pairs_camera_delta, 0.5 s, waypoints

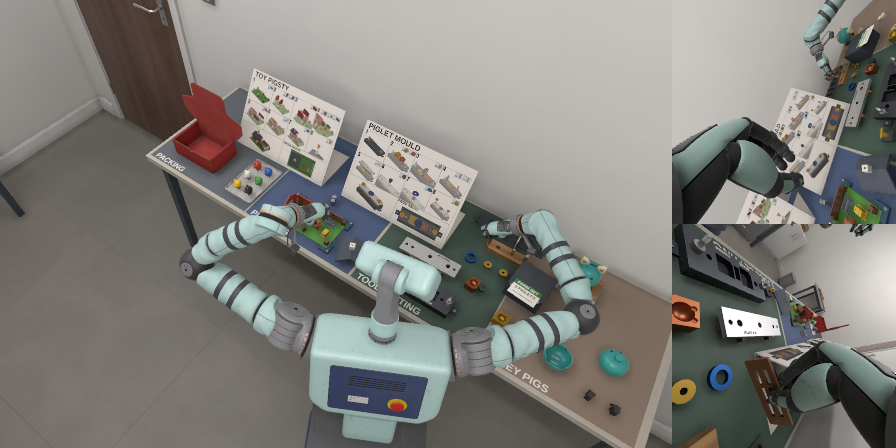R 494 38 1608, -3 27 96, -98 -18 2, 0, tips 12 34 105, 16 45 105, 3 45 105. L -47 -13 1373, 9 23 97, -83 56 -5, 14, tips 13 -26 105, 18 -52 105, 3 -52 105. Base. Camera 1420, 2 -60 -80

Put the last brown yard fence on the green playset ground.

R: position x=-186 y=+37 z=-35 rotation rx=+0.1 ry=-15.0 rz=-18.5 thumb thumb_x=+1 thumb_y=+18 thumb_z=-8 index index_x=+1 index_y=-10 index_z=-4 middle middle_x=+1 middle_y=-6 middle_z=-3 | L: position x=-1 y=+0 z=+0 thumb thumb_x=+0 thumb_y=+0 thumb_z=+0 index index_x=+0 index_y=+0 index_z=+0 middle middle_x=+0 middle_y=+0 middle_z=+0
